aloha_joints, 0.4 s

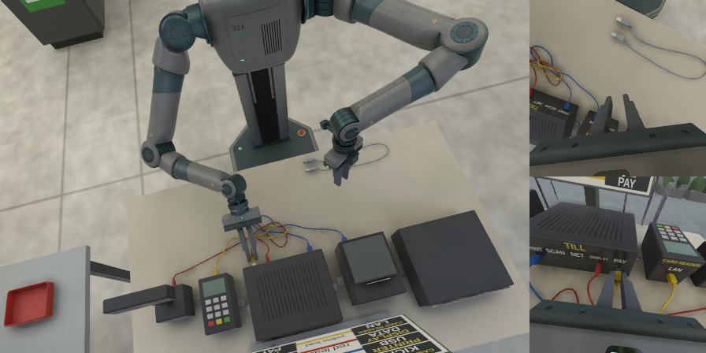R joints 33 33 -52 106 0 -66 58, 727 -201 899, 82 0 -57, 0 -100 0, 14. L joints 100 36 -112 119 77 -71 -63, 568 156 1008, 20 0 -98, -51 85 -11, 26. Torso joints 803. Base. Camera 952 -88 2010, -42 0 -91, 22 97 -10
[1.737, 0.634, -1.951, 2.074, 1.339, -1.233, -1.105, 0.20, 0.567, 0.578, -0.900, 1.847, 0.007, -1.160, 1.016, 0.11, 0.803, 0.000, 0.000, 0.000]

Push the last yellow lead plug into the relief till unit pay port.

[1.736, 0.634, -1.951, 2.072, 1.339, -1.233, -1.107, 0.20, 0.588, 0.563, -0.896, 1.798, 0.021, -1.134, 1.001, 0.00, 0.803, 0.000, 0.000, 0.000]
